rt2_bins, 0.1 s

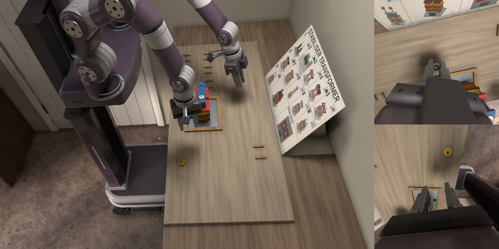R 335 -276 148, 0 1 -100, -97 -23 0, 40. L 539 -51 121, 23 -10 -97, -38 -92 1, 17. Base. Camera 411 -958 1007, -7 62 -78, 100 1 -9

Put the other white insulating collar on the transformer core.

0 122 115 119 128 128 136 147 112 124 137 128 128 128 254 128 128 128
